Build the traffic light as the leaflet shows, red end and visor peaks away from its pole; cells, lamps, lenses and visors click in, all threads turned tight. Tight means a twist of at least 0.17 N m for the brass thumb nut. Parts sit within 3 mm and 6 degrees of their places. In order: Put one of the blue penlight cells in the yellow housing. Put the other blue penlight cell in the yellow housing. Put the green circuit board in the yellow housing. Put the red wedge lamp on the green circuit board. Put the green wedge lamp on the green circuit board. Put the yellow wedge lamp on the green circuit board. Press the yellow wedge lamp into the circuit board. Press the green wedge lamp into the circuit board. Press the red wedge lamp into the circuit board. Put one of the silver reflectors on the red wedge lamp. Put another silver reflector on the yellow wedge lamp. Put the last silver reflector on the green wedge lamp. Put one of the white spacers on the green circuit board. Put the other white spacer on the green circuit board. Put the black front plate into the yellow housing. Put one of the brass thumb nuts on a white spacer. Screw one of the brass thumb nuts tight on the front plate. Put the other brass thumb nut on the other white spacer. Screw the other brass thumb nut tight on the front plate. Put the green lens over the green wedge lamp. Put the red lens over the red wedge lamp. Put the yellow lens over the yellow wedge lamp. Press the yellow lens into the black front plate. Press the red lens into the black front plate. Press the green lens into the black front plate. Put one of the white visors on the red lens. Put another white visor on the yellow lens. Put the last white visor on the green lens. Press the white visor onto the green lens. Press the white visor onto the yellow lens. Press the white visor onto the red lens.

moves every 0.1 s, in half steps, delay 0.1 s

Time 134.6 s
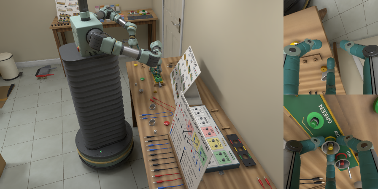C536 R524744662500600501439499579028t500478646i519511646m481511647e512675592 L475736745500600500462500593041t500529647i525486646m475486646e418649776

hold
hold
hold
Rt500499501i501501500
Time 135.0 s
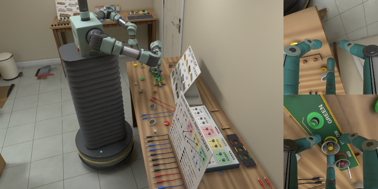C536 R524744662500600501439499579046t500469646i527515647m473515647e512675592 L475736745500600500462500593041t500529647i525486646m475486646e418649776

hold
R500494497
R500476497
R496456495
R486434476500498500500
R471426452
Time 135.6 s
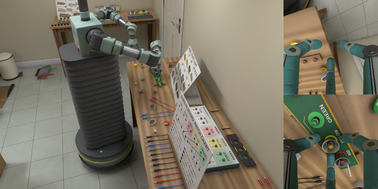C536 R524742662500600501439499579048t500468647i528516647m473516647e512674592 L475736745500600500462500593041t500529646i525486646m475486646e418649776

R453442421500496500500
R438468397500496500500
R428492381499496502500
R422504375499496502500
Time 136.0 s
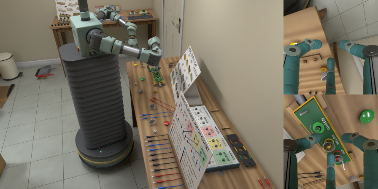C536 R519732653501600501438499578048t500468647i528516647m473516647e514669582 L475736745500600500462500593041t500529646i525486646m475486646e418649776

R421506373499496502500
R421508373499494502500
R421508373
R422508375497494500500
